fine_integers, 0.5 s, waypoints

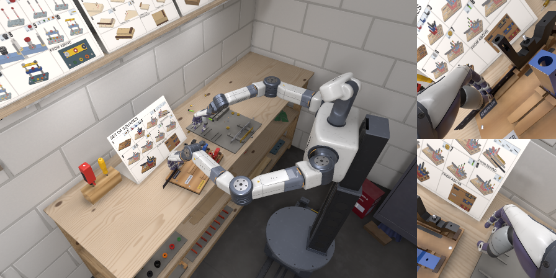R 733 -37 103, 3 25 -97, 100 -10 0, 20, tips 15 22 124, 15 71 125, 6 44 74, -10 40 66, -21 39 59. L 749 228 48, 8 8 -99, -95 30 -6, 0, tips 15 -41 124, 21 -55 126, 4 -53 125, -12 -49 122, -28 -51 109. Base. Camera 216 1123 1253, 26 -67 -70, -93 -36 -1
73302,-3746,10262,-21891,-19887,-2871,2038,1502,2196,12408,1488,7116,12489,617,4352,7414,-969,3994,6582,-2095,3861,5922,74922,22773,4823,-17912,24399,210,0,1521,-4112,12406,2095,-5513,12589,427,-5283,12495,-1229,-4949,12164,-2776,-5136,10936,0,0,0

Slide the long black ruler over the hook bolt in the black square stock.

73294,-3785,10301,-21889,-19885,-2875,2035,1519,2120,12404,1468,7089,12482,611,4375,7379,-975,3990,6574,-2110,3880,5884,74552,19613,4825,-17951,24453,244,0,1611,-5395,11911,1995,-4519,12191,431,-4899,12310,-1241,-4654,12091,-2778,-4944,10937,2,-1,0
